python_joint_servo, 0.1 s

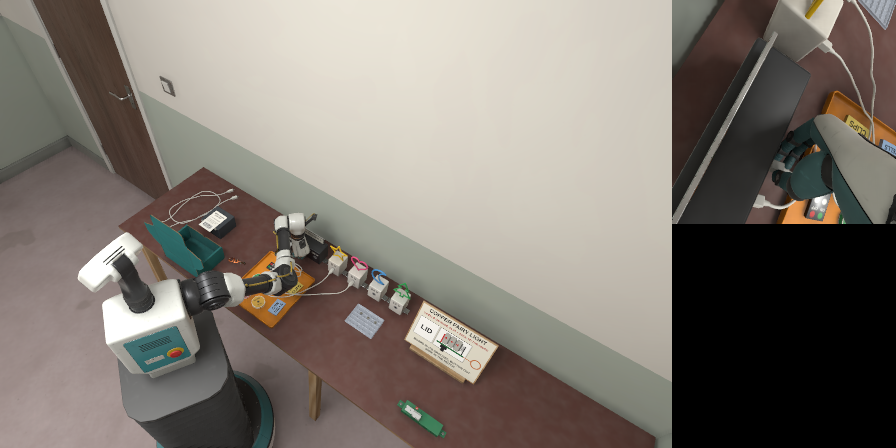R joints 15 47 68 45 -96 143, 379 -588 47, 48 24 -85, -81 -26 -53, 5, tips 14 37 124, 24 57 126, 5 57 125, -10 43 56, -22 42 51. Torso joints 412. Base. Camera -742 -211 1617, 58 -30 -76, -41 -91 4
arm.servo_j([0.267, 0.828, 1.180, 0.794, -1.671, 2.500])
arm.gripper.move(0.005)
arm.move_thumb(0.014, 0.037, 0.124)
arm.move_index(0.024, 0.057, 0.126)
arm.move_middle(0.005, 0.057, 0.125)
arm.move_ring(-0.010, 0.043, 0.056)
arm.move_little(-0.022, 0.042, 0.051)
torso.move(0.412)
base.move(0.000, 0.000, 0.000)

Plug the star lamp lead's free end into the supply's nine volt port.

arm.servo_j([0.277, 0.827, 1.167, 0.788, -1.669, 2.493])
arm.gripper.move(0.000)
arm.move_thumb(0.018, 0.063, 0.113)
arm.move_index(0.021, 0.042, 0.120)
arm.move_middle(0.005, 0.045, 0.119)
